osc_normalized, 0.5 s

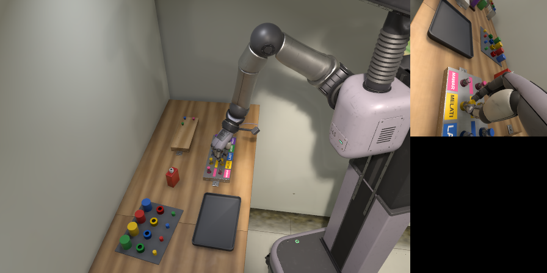R 434 -192 48, 2 0 -100, 87 50 2, 1, tips 13 31 104, 13 50 105, 6 38 54, -8 35 49. Base. Camera 611 619 889, -11 -74 -66, -98 20 -6

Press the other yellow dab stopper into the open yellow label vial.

[-0.004, -0.001, -0.018, 0.000, 0.000, 0.000, 1.00, 0.000, 0.000, 0.000, 0.000, 0.000, 0.000, 0.000, 0.000, 0.000, 0.000, 0.000, 0.000, 0.000, 0.000, 0.000]
